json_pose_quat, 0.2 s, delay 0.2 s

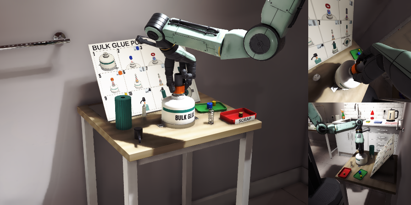R 551 112 141, 0 0 -100, 24 -97 0, 39, tips 19 25 149, 31 82 151, 8 84 151, -13 48 80. Camera -647 963 607, 80 -50 -34, -53 -85 -1
{"arm": {"position": [0.551, 0.112, 0.141], "rotation": [0.002, 0.992, 0.123, 0.002], "gripper": 0.039, "thumb": [0.019, 0.025, 0.149], "index": [0.031, 0.082, 0.151], "middle": [0.008, 0.084, 0.151], "ring": [-0.013, 0.048, 0.080]}}

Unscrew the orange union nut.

{"arm": {"position": [0.549, 0.112, 0.141], "rotation": [-0.001, 0.962, 0.274, 0.000], "gripper": 0.021, "thumb": [0.021, 0.042, 0.145], "index": [0.030, 0.075, 0.148], "middle": [0.007, 0.076, 0.148], "ring": [-0.013, 0.048, 0.076]}}
